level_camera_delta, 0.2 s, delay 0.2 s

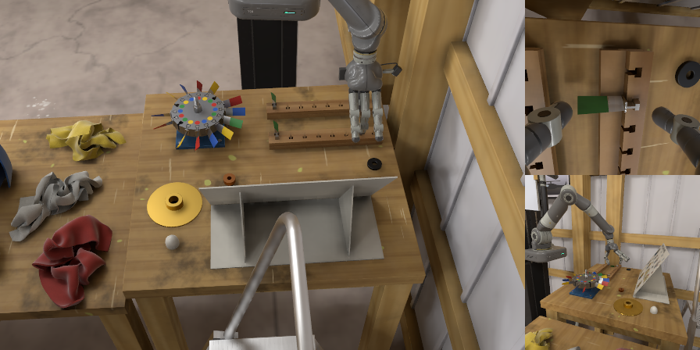R 244 1155 1151, 1 97 -23, 3 -23 -97, 83, tips 0 -54 176, 30 125 157, 0 53 178, -30 122 159. Base. Camera 1217, -2 77 63, 100 3 0

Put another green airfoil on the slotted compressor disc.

R499521499501501500491t500505500i500499500m500495500r500503497
